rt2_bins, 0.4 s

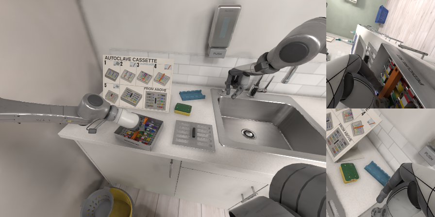R 447 -422 211, 0 0 -100, 100 0 0, 3, tips 16 37 134, 17 65 135, 7 47 80, -11 44 71. L 536 -37 35, 39 -37 -84, 63 78 -5, 0, tips 17 -39 134, 17 -63 135, 7 -49 67, -11 -46 60. Base. Head -18 41. Camera 132 -27 492, 72 -23 -65, -30 -95 0

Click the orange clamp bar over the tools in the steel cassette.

0 129 128 128 128 128 128 249 128 128 128 128 128 128 128 128 128 128 128 128 128 128 138 128 128 128 255 128 127 127 128 129 127 128 128 128 128 128 128 128 128 128 128 128
